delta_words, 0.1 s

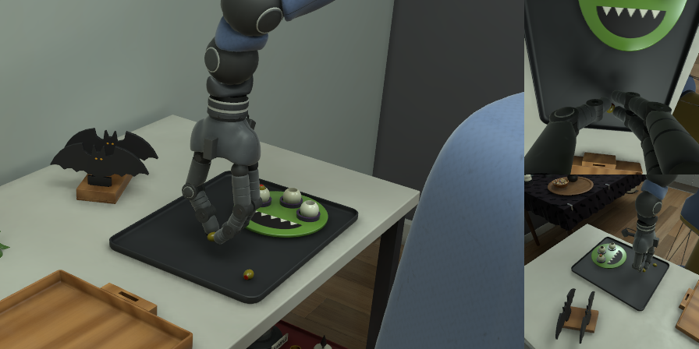R -31 615 1142, -3 100 -7, 87 -1 -49, 1, tips 0 -12 177, 15 9 177, -15 13 180. Camera 670, 2 42 91, 100 -6 0

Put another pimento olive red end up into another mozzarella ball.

R right 18 up 5 away 18 tipnear 7 cw 21 close 1t500505498i500500500m500493498
